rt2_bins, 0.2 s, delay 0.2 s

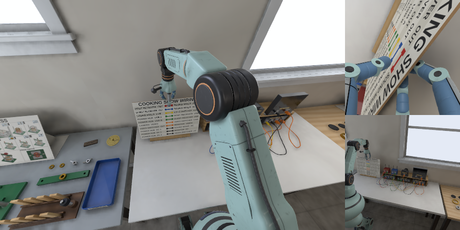R 594 148 296, 5 0 -100, 100 2 5, 18, tips 0 -28 146, 10 6 147, -10 6 147. Base. Head -8 45. Camera 52 199 725, 70 -10 -71, -14 -99 0

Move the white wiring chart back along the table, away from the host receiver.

0 128 128 128 127 129 128 247 128 132 127 125 127 125 131 126 125 128 128 128 128 128
